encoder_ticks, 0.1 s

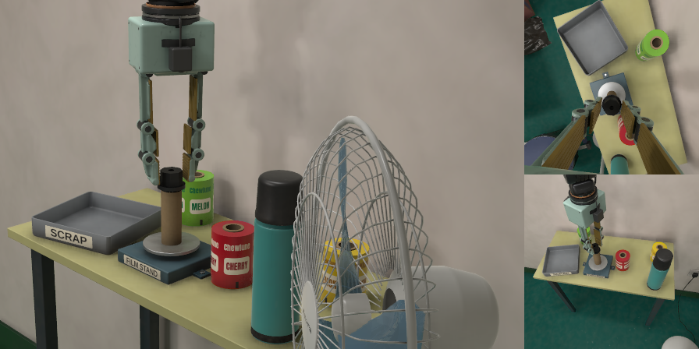R joints -33 60 84 0 36 149, 780 493 171, 0 0 -100, 90 -43 0, 46. Torso joints 225. Camera -95 -478 590, 71 63 -31, 67 -74 3
1669,2732,3004,2048,2456,3744,46,225

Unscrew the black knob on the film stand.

1669,2732,3004,2048,2456,3744,30,225
